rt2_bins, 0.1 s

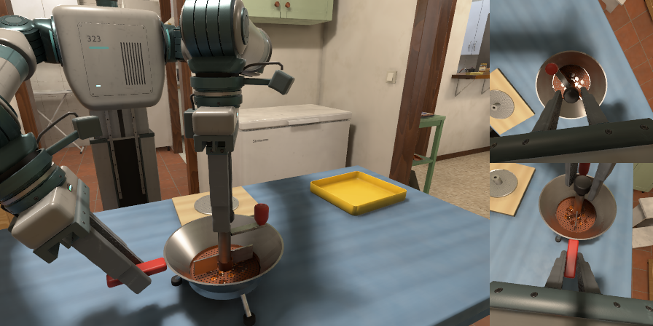R 775 -91 71, 2 50 -86, 100 -4 0, 22. L 780 41 131, 0 0 -100, 86 -51 0, 42. Base. Camera 1139 -117 346, -83 45 -32, 48 88 -1

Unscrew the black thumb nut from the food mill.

0 128 128 128 128 128 128 255 128 128 128 128 128 85 172 128 128 128
